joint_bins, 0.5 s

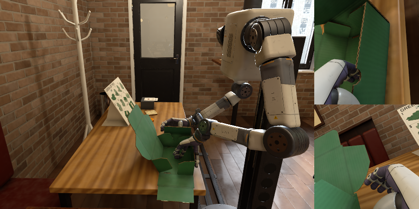R joints -26 8 -4 82 150 -37 -88, 372 -131 882, 49 81 -32, 86 -39 32, 78, tips 19 -2 124, 21 91 125, 4 91 125, -12 91 122, -28 93 108. L joints -8 29 -55 108 -9 -51 7, 286 73 821, 13 25 -96, -60 79 12, 96, tips 16 8 123, 20 -108 123, 2 -107 125, -12 -106 122, -29 -104 102. Torso joints 907. Base. Camera 416 941 1413, 2 -94 -33, -100 -2 0

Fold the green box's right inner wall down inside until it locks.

147 153 108 121 107 141 200 248 125 123 128 128 133 128 128 134 128 128 133 128 128 133 126 128 128 128 128 128 128 128 255 127 128 128 129 128 128 129 128 128 128 128 128 128 128 128 128 128 128 128
